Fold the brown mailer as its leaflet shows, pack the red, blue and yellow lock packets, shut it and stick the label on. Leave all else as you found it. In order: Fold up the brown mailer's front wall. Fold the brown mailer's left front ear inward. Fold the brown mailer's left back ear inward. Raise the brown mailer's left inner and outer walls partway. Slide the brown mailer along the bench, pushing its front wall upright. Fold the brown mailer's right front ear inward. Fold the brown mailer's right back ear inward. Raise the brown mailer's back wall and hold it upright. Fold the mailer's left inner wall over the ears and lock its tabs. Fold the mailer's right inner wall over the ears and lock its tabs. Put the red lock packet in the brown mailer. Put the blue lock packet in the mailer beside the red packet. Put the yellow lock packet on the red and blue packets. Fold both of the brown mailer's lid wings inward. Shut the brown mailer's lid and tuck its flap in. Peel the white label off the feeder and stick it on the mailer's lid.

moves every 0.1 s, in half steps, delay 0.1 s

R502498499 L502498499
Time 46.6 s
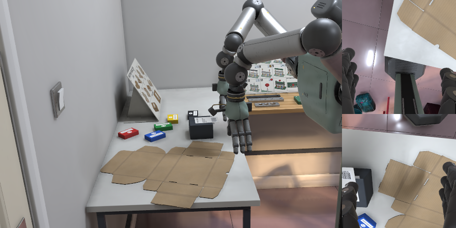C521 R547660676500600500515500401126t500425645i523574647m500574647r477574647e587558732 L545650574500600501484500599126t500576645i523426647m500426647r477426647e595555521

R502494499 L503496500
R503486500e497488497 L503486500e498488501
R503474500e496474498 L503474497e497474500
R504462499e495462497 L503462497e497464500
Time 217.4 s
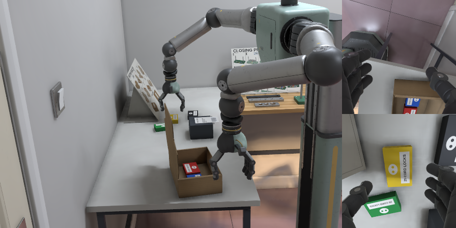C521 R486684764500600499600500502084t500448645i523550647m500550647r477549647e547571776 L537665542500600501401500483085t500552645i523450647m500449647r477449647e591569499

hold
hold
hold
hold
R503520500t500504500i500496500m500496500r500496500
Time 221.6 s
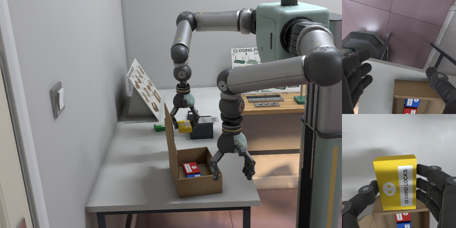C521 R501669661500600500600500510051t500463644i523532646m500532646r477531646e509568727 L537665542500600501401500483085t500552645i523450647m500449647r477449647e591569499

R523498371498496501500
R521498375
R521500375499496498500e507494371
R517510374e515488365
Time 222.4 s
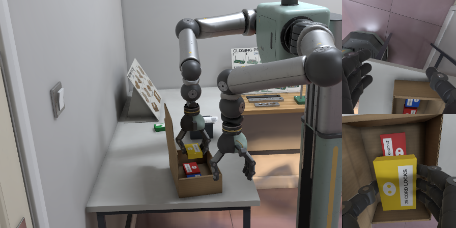C521 R508674607500600500599500515051t500463644i523532646m500532646r477531646e510570674 L537665541500600501401500483085t500552645i523450647m500449647r477449647e591569499

hold
hold
hold
hold
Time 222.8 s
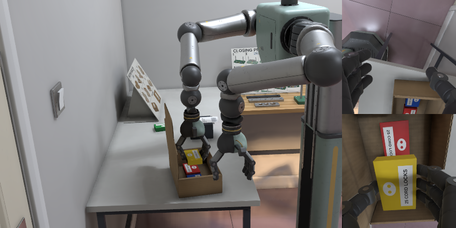C521 R508677604500600500599500515051t500463644i523532646m500532646r477531646e512572670 L537665542500600501401500483085t500552645i523450647m500449647r477449647e591569499

hold
R501514504
R501532504
R503546503
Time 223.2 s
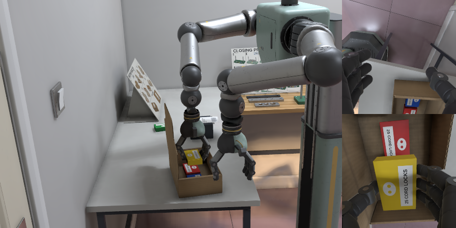C521 R508678604500600500599500515051t500463644i523532646m500532646r477531646e512573670 L537665542500600501401500483085t500552645i523450647m500449647r477449647e591569499

R501550502
R503540503
R503528503
R501520502
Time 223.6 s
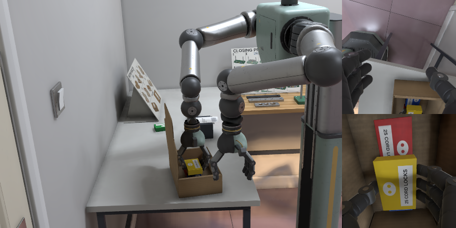C521 R508688604500600500599500515051t500463644i523532646m500532646r477531646e513580668 L537665542500600501401500483085t500552645i523450647m500449647r477449647e591569499

R501516502
R503510503
hold
hold
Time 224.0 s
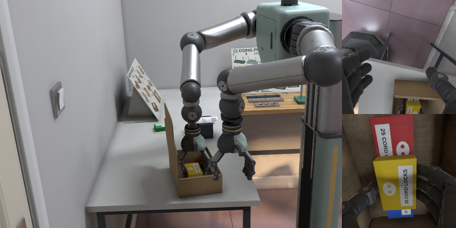C521 R508692604500600500599500515051t500463644i523532646m500532646r477531646e514582668 L537665542500600501401500483085t500552645i523450647m500449647r477449647e591569499

Rt500507499i500496499m500496499r500496499
Rt500502500i500499500m500499500r500499500
R500498503t500499500i500501500m500501500r500501500
hold
Rt500499500i500501500m500501500r500501500
Rt500499500i500501500m500501500r500501500
Rt500497500i500503500m500503500r500503500
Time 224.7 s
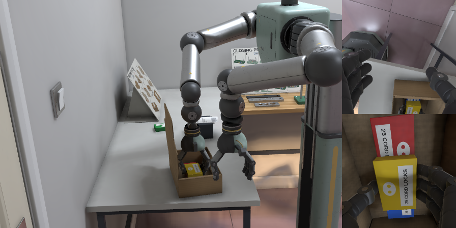C521 R508692604500600500599500515055t500461645i523533646m500533646r477533646e514582668 L537665542500600501401500483085t500552645i523450647m500449647r477449647e591569499

Rt500493500i500508500m500508500r500509500
Rt500490500i500511500m500512500r500512500
Rt500493500i500510500r500510500
hold
Rt500499500
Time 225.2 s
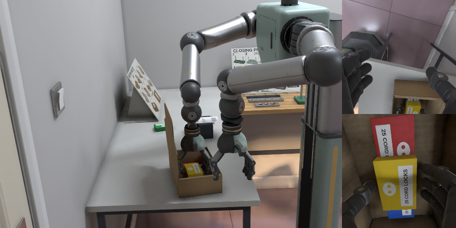C521 R508692604500600500599500515073t500453645i523543647m500543646r477543647e514582668 L537665542500600501401500483085t500552645i523450647m500449647r477449647e591569499

hold
hold
R503490503
R504460502
R504426502
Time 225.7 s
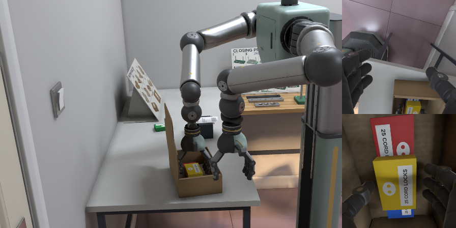C521 R508692604500600500599500515076t500452645i523546646m500545646r477545646e513582668 L537665542500600501401500483085t500552645i523450647m500449647r477449647e591569499

R505398503
R507392505
R505428503
R504474502e502480496
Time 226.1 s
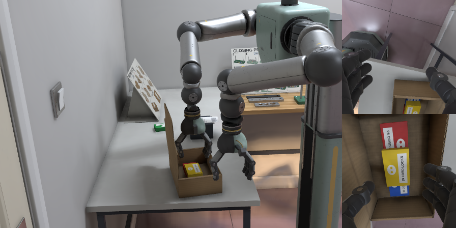C521 R508672604500600499599500515076t500452645i523546646m500545646r477545646e511570672 L537665542500600501401500483085t500552645i523450647m500449647r477449647e591569499

hold
R501500502
hold
hold
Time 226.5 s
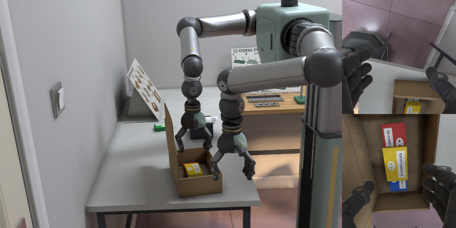C521 R509669604500600500599500515076t500452645i523546646m500545646r477545646e511567672 L537665542500600501401500483085t500552645i523450647m500449647r477449647e591569499

R501500504
R502500506
hold
hold
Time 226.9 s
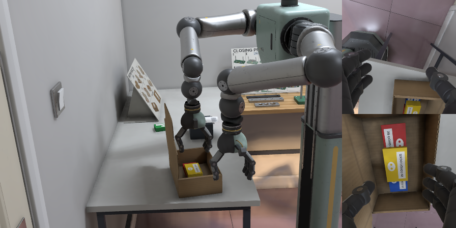C521 R509669604500600500599500515076t500452645i523546646m500545646r477545646e511568672 L537665542500600501401500483085t500552645i523450647m500449647r477449647e591569499

hold
R495472534486498491500t500504500i500496500m500496500r500496500 L471478509501500492500t500494500i500503500m500503500r500503500e451484511
R488446569472496480500t500508500i500493500m500493500r500493500 L436458519505500482500t500491500i500506500m500507500r500507500e403462526
R481428597462496472500t500511500i500490500m500490500r500490500e474474685 L407442528506500476500t500488500i500510500m500510500r500510500e377438542
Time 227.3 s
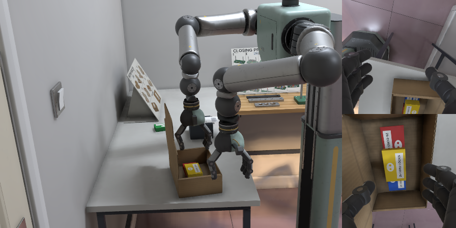C521 R508665608504600493599497516073t500454645i523544646m500544646r477544646e509567678 L533663542504600502402504483082t500550645i523451647m500450647r477451647e588568499

R482424604458494467500t500512500i500489500m500489500r500489500e496482690 L402438530506498473500i500511500m500511500r500511500e373422561
R478416602457492466500t500502500i500499500m500499500r500499500 L399432525507498472500t500494500i500512500m500512500r500512500e370414582
R468416594457492466500t500510499i500494500m500494500r500494500 L402432522510498472500t500496500i500512500m500512500r500512500e374422602
R446430574462494472500t500502500i500498500m500498500r500498500 L409444529509498474500t500494500i500505500m500505500r500505500e378450615
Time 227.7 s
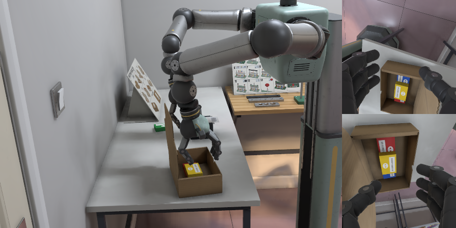C521 R503649629528590465595480524055t500463645i523536647m500535646r477535646e507563718 L511649548524597508405525483059t500541645i523464647m500463647r477464647e561552512

R426450555470496478500t500505500i500495500m500495500r500495500 L418460540507498475500t500496500i500505500m500505500r500505500e383480627
R413480547473496478500t500507499i500496499r500496499 L430476548509498476500t500495500e395498632
R410526549468494475500t500517496i500491498m500491498r500491498 L447490552507498483500t500495500r500502500e417502624
R427562548468494475500t500501500i500499500m500499500r500499500 L469500543504500489500t500499500m500501500e446504596
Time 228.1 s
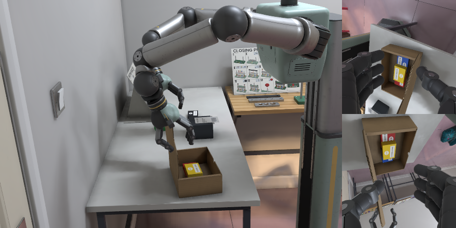C521 R487641641544572447590470533044t500470644i523531646m500531646r477530646e511563732 L495642557541590514411543484049t500536645i523469647m500469647r477469647e537545538

R462568533472496480500t500496501i500501501 L490500522502500496500t500495499i500503499m500503499r500503499
R492552515480498486500 L504498505t500499500i500500499m500501500r500501500
Lt500498500i500501500m500501500r500501500
R506502498 Lt500499500i500499500m500499500r500499500
